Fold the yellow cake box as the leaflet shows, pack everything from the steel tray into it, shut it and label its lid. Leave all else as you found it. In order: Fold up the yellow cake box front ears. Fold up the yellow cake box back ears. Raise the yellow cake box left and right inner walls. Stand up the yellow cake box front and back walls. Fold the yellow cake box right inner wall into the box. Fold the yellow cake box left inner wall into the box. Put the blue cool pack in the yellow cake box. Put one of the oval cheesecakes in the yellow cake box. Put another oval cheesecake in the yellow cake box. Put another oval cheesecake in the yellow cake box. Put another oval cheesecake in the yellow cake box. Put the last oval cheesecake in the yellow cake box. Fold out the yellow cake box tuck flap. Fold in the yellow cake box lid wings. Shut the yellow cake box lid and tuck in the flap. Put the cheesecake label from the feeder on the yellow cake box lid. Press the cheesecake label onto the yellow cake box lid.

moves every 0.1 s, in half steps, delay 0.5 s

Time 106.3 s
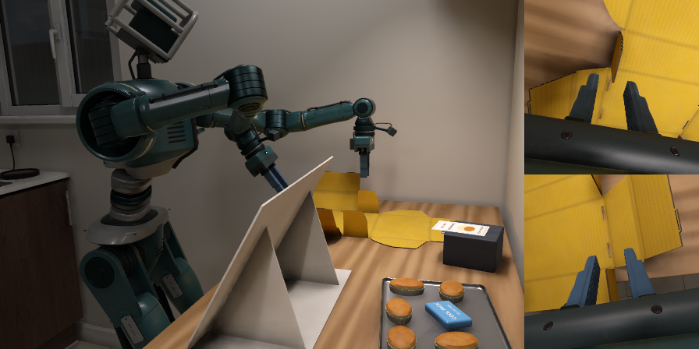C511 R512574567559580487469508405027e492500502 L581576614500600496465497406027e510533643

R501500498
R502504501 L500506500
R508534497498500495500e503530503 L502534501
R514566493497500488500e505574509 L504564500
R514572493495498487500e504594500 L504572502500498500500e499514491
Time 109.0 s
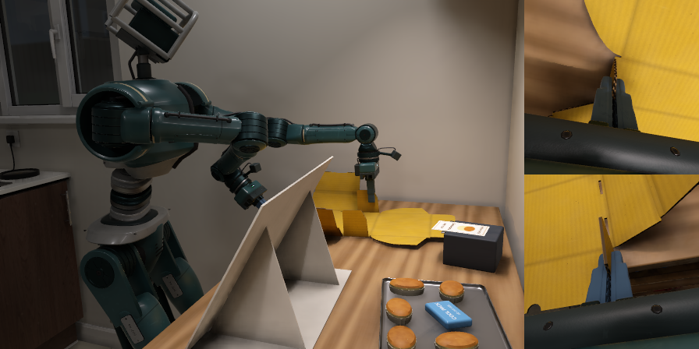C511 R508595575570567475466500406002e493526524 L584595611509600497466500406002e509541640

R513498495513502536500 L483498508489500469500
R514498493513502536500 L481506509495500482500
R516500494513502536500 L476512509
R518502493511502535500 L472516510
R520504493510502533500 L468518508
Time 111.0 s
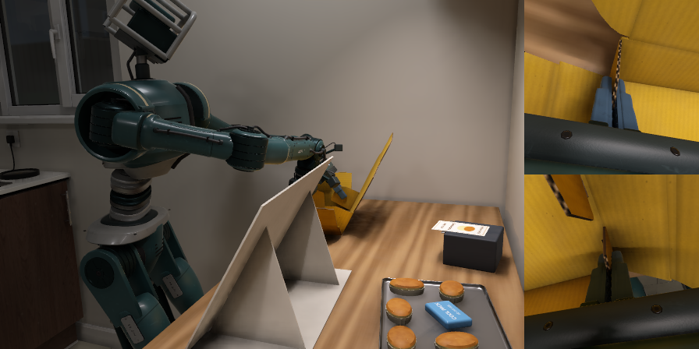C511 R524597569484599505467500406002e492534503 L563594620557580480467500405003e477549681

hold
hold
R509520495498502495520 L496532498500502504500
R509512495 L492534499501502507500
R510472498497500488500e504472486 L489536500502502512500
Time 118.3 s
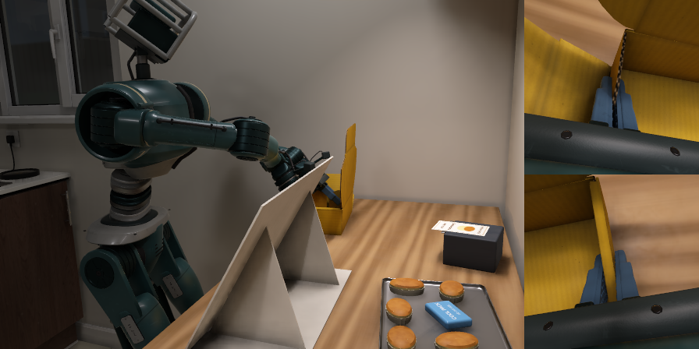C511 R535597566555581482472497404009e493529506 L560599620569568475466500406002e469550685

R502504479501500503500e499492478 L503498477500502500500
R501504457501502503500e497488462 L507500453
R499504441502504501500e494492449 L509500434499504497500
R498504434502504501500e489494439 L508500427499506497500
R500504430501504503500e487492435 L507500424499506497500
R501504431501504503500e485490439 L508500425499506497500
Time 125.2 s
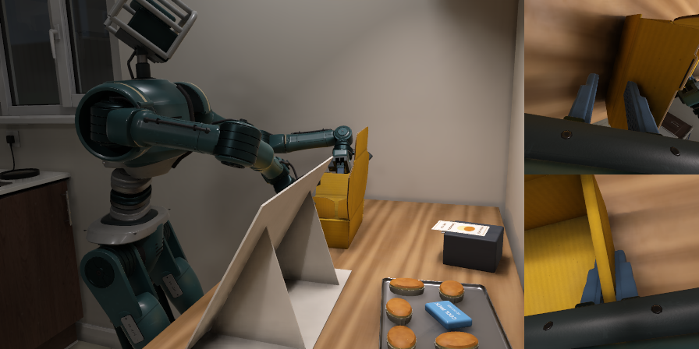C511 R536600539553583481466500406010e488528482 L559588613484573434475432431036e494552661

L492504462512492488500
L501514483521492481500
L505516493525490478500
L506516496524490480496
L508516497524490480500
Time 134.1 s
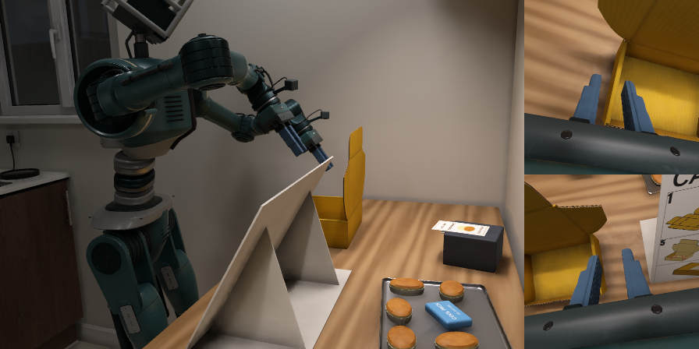C511 R523540527555582482469500405025e478488463 L549566602555582482469500405026e482539674

B499496517
B499496517
B498496517
B498496516
B499496516
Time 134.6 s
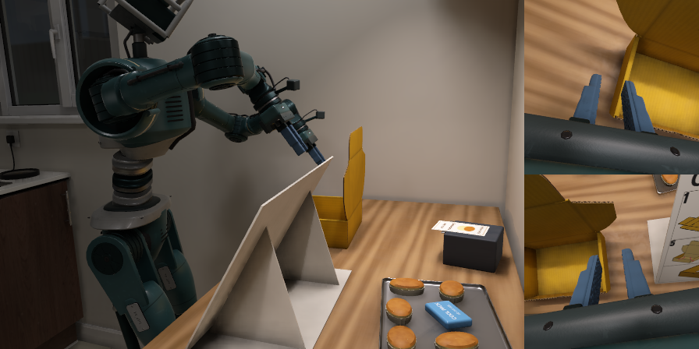C511 R524540531555582485474500403025e482488464 L546566607555582485474500403026e475539675

B499496516
B498496515
B498497513
B499497511
B500497510
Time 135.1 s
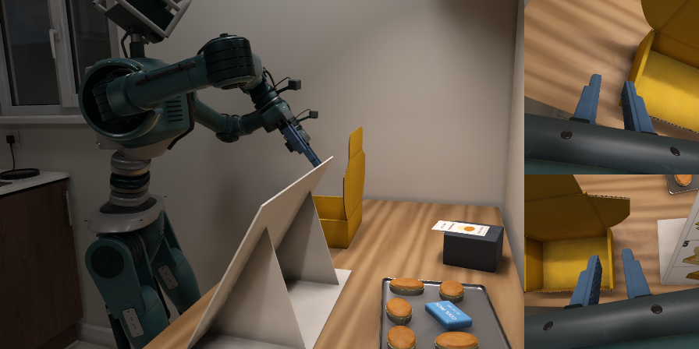C511 R525540536556582488480500402025e487488467 L542566614556582489481500402026e467539677

B499498509
B499499507
B500499505
hold
hold
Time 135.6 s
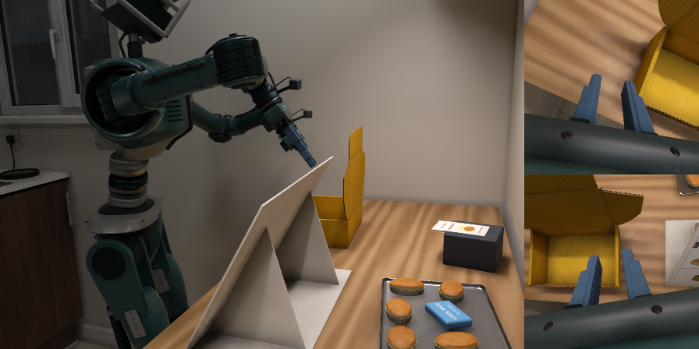C511 R526540540557582491485500401025e492488469 L538566619557582492486500401026e460539678

hold
B499500501
B499499502
B500499503
B500499503
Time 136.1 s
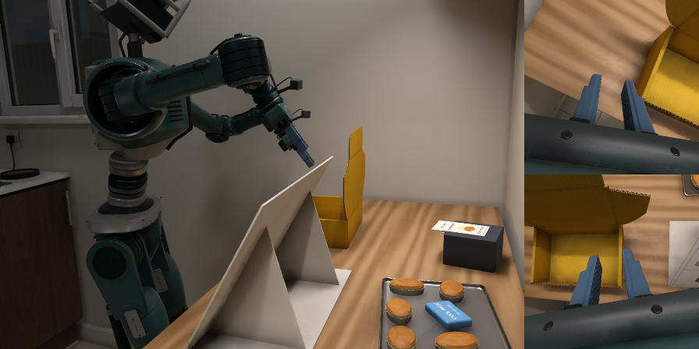C511 R526540541557582493487500401025e494488470 L537566620557582493488500401026e457539678

B500499503
B499499504
B499499505
B500499505
B500499505
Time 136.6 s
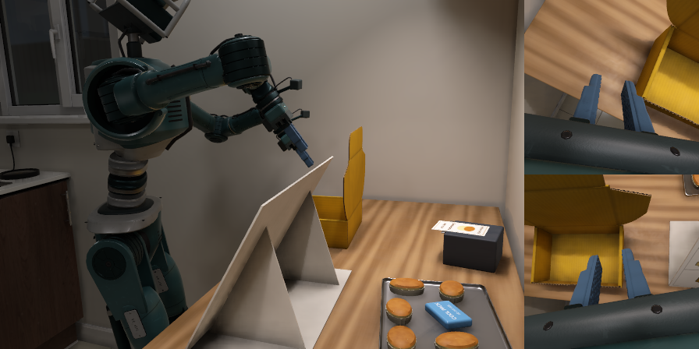C511 R526540542557582493488500401025e494488470 L537566621557582493488500401026e456539678

B499499506
B499498506
B500498506
B500498507
B499498508
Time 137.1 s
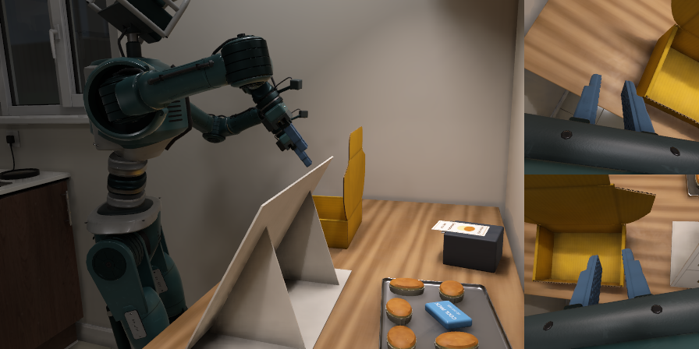C511 R526540543557582494490500401025e495488471 L535566622557582494490500401026e454539678

B499498508
B499498508
B499498508
B499498508
B499498509
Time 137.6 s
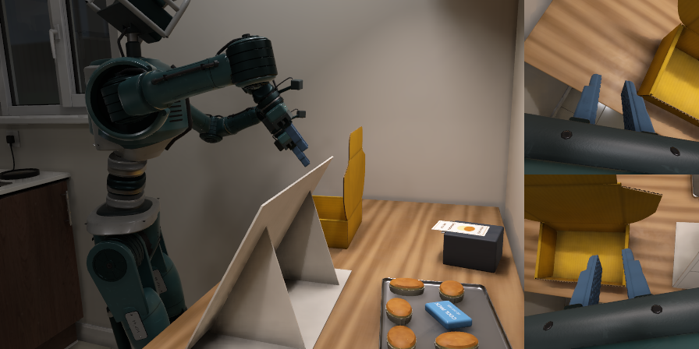C511 R526540545557582495492500400025e497488472 L534566624557582496493500400026e451539678

B499498509
B499498509
B500498509
B500498508
B499498508
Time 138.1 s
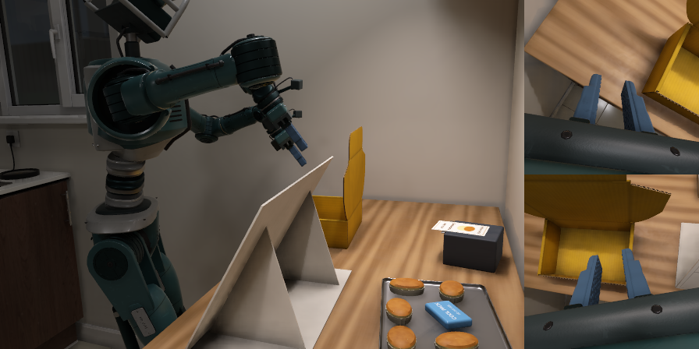C511 R526540548557582497495500400025e499488474 L531566627557582498496500400026e447539679

B499497509
B499497509
B499498508
B499498508
B499498508
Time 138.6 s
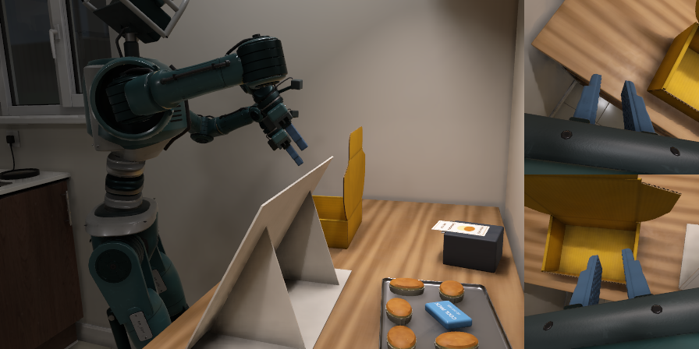C511 R526540550557582499499500400025e502488476 L528566630557582499499500400026e443539679

B499498508
B500499507
B500499507
B499498506
B499498506
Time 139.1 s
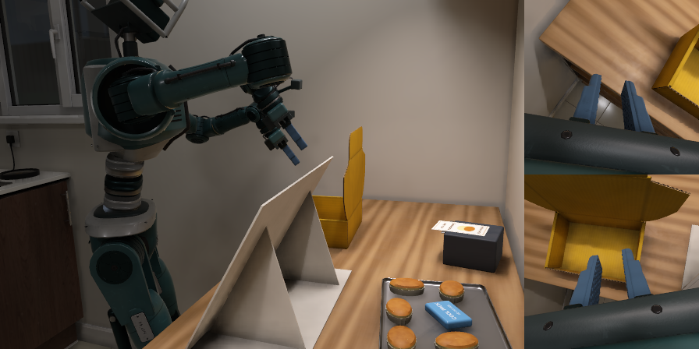C511 R526540553557582501502500400025e504488477 L525566633557582501502500400026e438539678

B499498506
B500499505
B500499505
B500499504
B499499504
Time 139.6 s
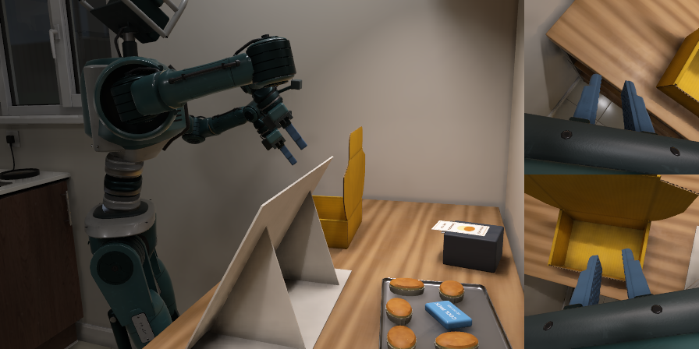C511 R526540555557582502505500400025e506488479 L523566635557582503505500400026e435539678

B499499503
B500499503
hold
hold
B500500501
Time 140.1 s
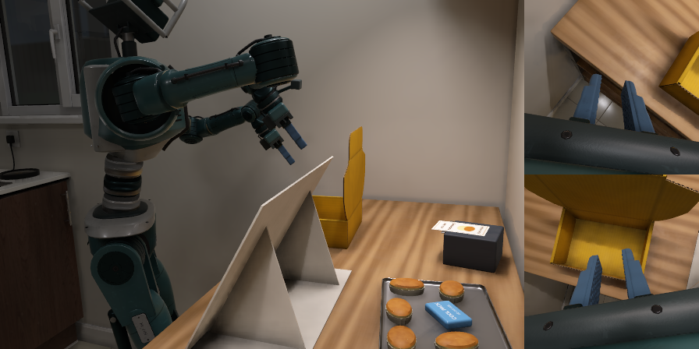C511 R526540556557582504506500400025e508488480 L522566636557582504507500400026e432539678

hold
hold
B499499502
B499499504
B500499506
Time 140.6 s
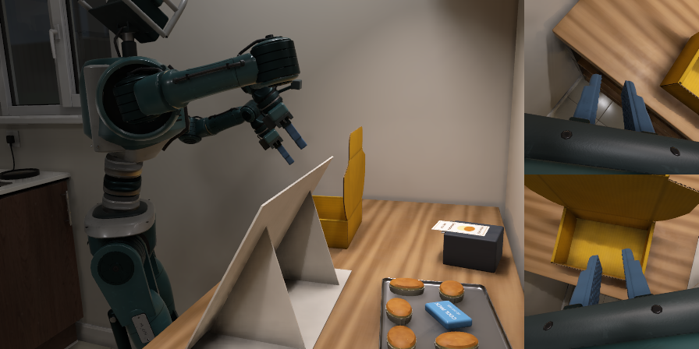C511 R526540557557582504507500400025e508488481 L521566637557582504508500400026e431539677

B500498507
B499498508
B499498510
B499497511
B499497512
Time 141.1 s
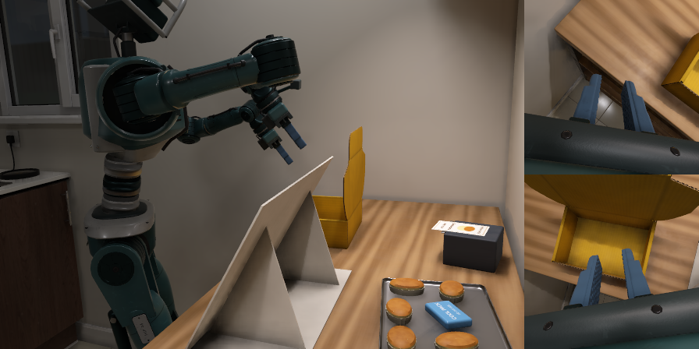C511 R526540558557582505508500400025e508488481 L520566637557582505509500400026e430539677

B499497513
B499496514
B498496514
B498496515
B498496516
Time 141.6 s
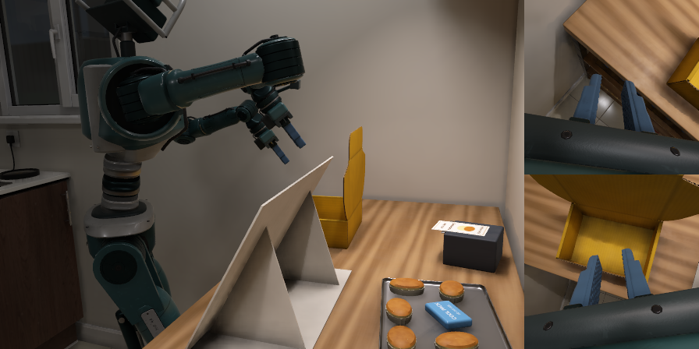C511 R525540561557582507512500401025e511488483 L517566640557582507512500401026e426539677

B499496517
B499496517
B498496517
B498496517
B499495517
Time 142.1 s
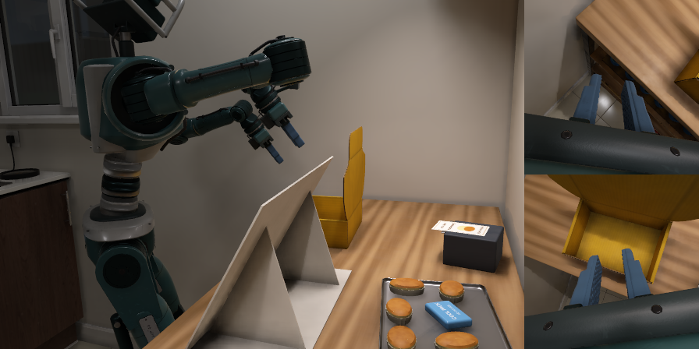C511 R524540565557582510517500402025e514488487 L512566644556582510518500402026e419539675

B499495517
B498496517
B498496517
B498496516
B499496516
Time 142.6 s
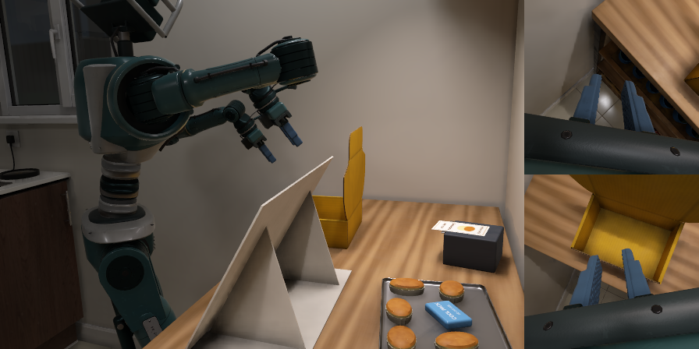C511 R523540570556582513524500403025e518488491 L505566648556582514524500403026e410539673

B499496515
B499497514
B499497513
B499497512
B499497511
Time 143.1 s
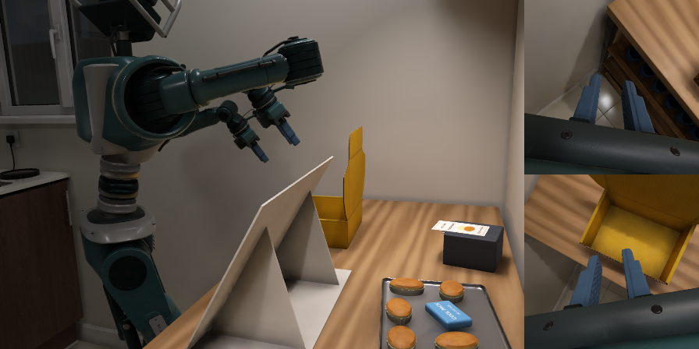C511 R522540575555582517530500405025e522488496 L499566651555582517530500405026e402539670

B499498509
B499498508
B499498507
B499498506
B500499504
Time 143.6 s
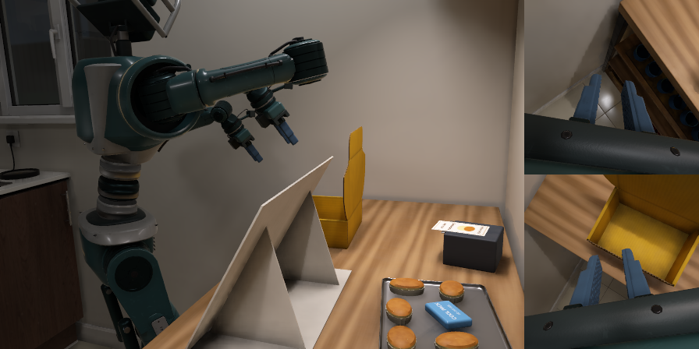C511 R520540579554582520535500406025e524488500 L493566654554582520535500406026e396539668

B500500502
B500500502
B499498509
B498493524
B496489541
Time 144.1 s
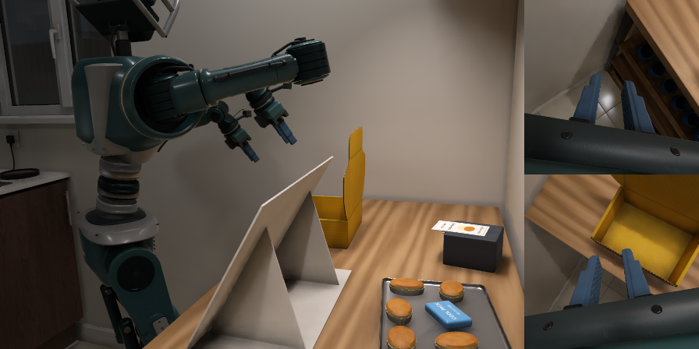C511 R519540580553582521537500407025e526488502 L490566655553582522538500407026e392539666

B495487551
B496487550
B497490539
B498495521
hold
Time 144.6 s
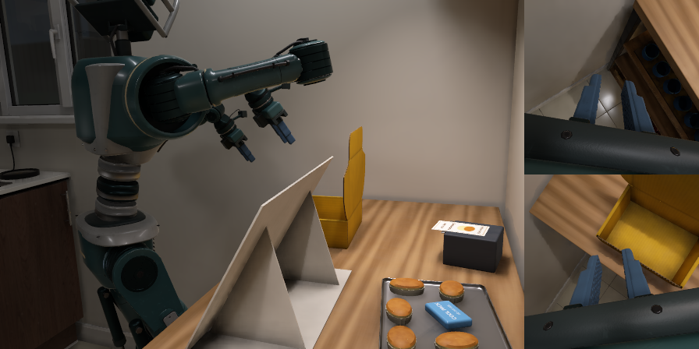C511 R518540584552582524542500409025e528488505 L485566657552582524543500410026e388539664

hold
hold
hold
hold
R500496496500502500500
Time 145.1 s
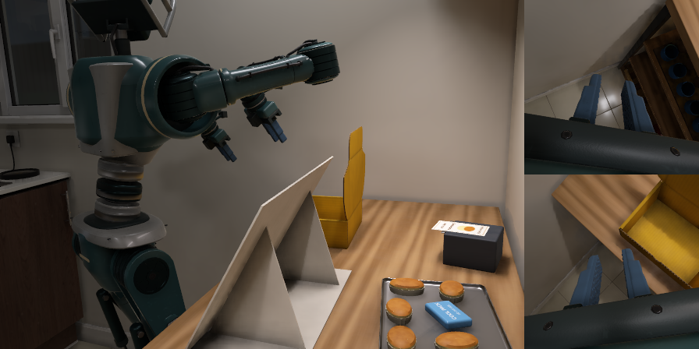C511 R512540594548582531554500416025e533488518 L469566661548582531555500416026e371539654

R508472471501514503500
R516448442502526505537
R520454417503530508500
R526472404503530508500
R532486401502532505500e503496408
R535492400502532505500
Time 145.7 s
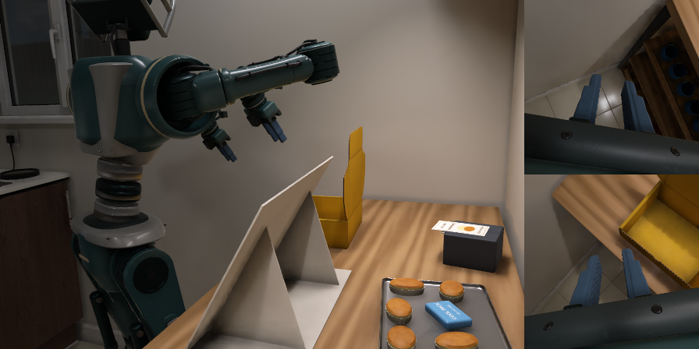C511 R512540593549582531554500416025e533488518 L470566661548582531554500416026e371539654

R535496400501532507500
R537500400501532507500
R541504400501532507500
R544506403501530507500
R548508405501530507500
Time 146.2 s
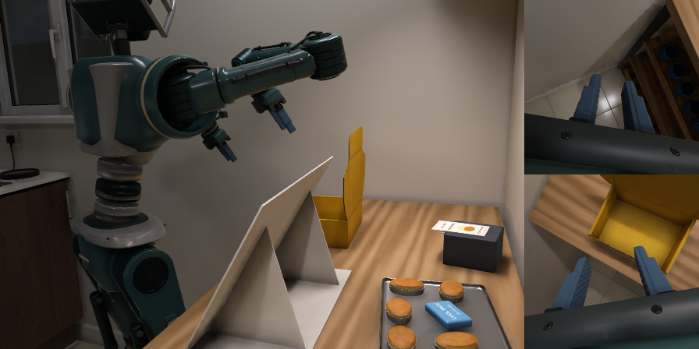C511 R519530571551584520529505404057e534485499 L470566661548582531554500416026e371539654

R550510408502532505500
R555514413500532504500
R560516417499532506500
R564518418501532507500
R565520421502530505500
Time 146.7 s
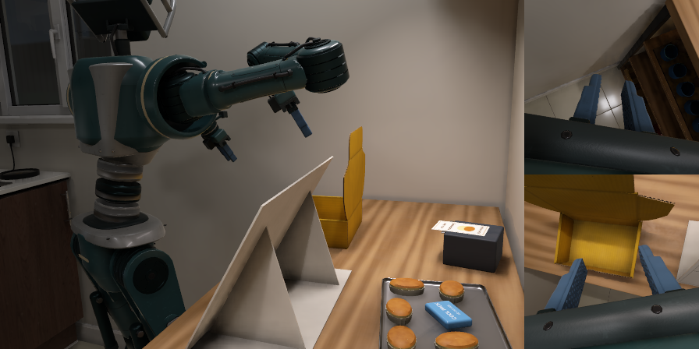C511 R529530544549587507499509400062e529492470 L470566661548582531554500416026e371539654

R566524424502530505500
R565528426502532505500
R563532425502532505500
R559536425502530505500
R552542425502530505500
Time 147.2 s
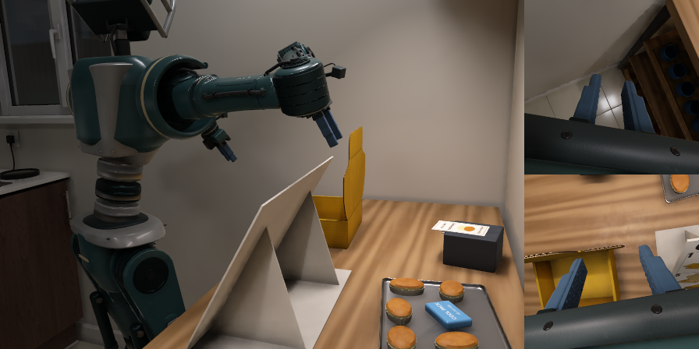C511 R545534520543590495469509405062e517501449 L470566661548582531554500416026e371539654

R549546423502532505500e484512487 Le500498500
R541548420502532505500
R534550421502530505500
R527554418502530505500
R525556417502530505500
